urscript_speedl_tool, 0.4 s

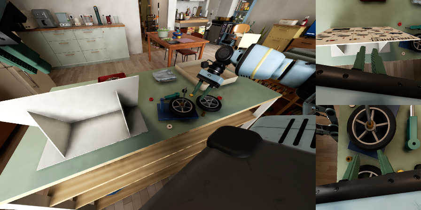R 212 341 440, -45 84 -30, -56 -1 83, 40. L -239 86 202, -7 85 52, 99 0 12, 15. Base. Camera 429, 0 68 73, 100 0 0

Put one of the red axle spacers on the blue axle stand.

speedl(in_tool([-0.196, -0.045, -0.087, -0.16, 0.01, 0.23]), a=5) # right
rq_move(161) # right
speedl(in_tool([0.000, 0.000, 0.000, 0.00, 0.00, 0.00]), a=5) # left
rq_move(220) # left
set_base([0.000, 0.000, 0.000])
